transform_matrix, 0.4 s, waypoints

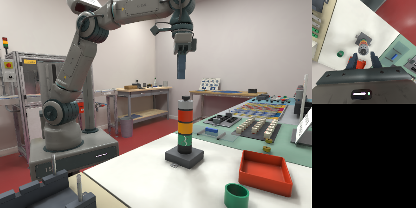R 495 309 292, -1 0 -100, -78 63 1, 40. Camera 903 -82 286, -80 57 -16, 58 81 -1
matrix: -0.627 -0.779 -0.008 0.495 -0.779 0.627 0.003 0.309 0.003 0.008 -1.000 0.292; gripper: 0.040

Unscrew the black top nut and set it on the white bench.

matrix: -0.751 -0.661 -0.009 0.510 -0.661 0.751 0.003 0.322 0.005 0.008 -1.000 0.232
